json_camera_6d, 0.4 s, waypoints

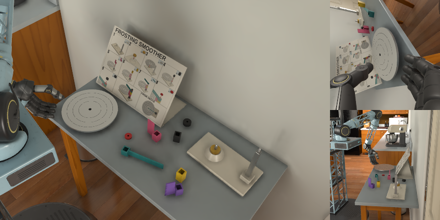R -478 -33 1507, 83 34 44, -55 56 62, 77, tips 0 -43 176, 30 57 178, 0 57 178, -30 57 178. Base. Camera 2026, 6 -65 -76
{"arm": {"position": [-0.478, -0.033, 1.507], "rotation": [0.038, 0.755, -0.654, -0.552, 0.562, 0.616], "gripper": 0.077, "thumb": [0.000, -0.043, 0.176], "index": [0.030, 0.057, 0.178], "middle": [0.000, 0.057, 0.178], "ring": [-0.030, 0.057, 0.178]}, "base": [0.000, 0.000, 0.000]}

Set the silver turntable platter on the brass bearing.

{"arm": {"position": [-0.478, -0.033, 1.506], "rotation": [0.038, 0.755, -0.654, -0.552, 0.562, 0.616], "gripper": 0.047, "thumb": [0.000, -0.012, 0.168], "index": [0.030, 0.057, 0.178], "middle": [0.000, 0.057, 0.178], "ring": [-0.030, 0.057, 0.178]}, "base": [0.000, 0.000, 0.000]}
